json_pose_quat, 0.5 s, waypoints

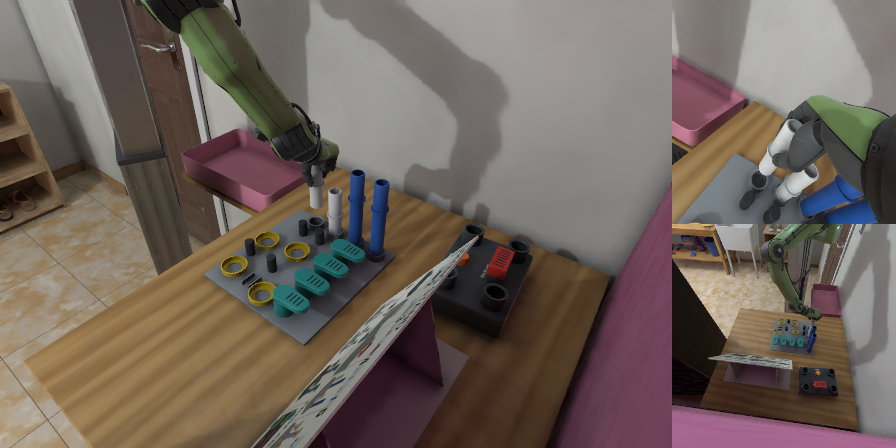R 243 -378 153, 5 25 -97, 83 53 18, 23, tips 15 27 124, 24 65 125, 6 65 125, -10 43 56. Base. Camera -63 -1158 662, 33 72 -61, 91 -41 0
{"arm": {"position": [0.243, -0.378, 0.153], "rotation": [0.040, -0.470, -0.873, -0.122], "gripper": 0.023, "thumb": [0.015, 0.027, 0.124], "index": [0.024, 0.065, 0.125], "middle": [0.006, 0.065, 0.125], "ring": [-0.010, 0.043, 0.056]}, "base": [0.000, 0.000, 0.000]}

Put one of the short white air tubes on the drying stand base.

{"arm": {"position": [0.242, -0.378, 0.159], "rotation": [0.036, -0.474, -0.872, -0.121], "gripper": 0.008, "thumb": [0.018, 0.052, 0.116], "index": [0.022, 0.052, 0.121], "middle": [0.006, 0.055, 0.121], "ring": [-0.010, 0.042, 0.056]}}
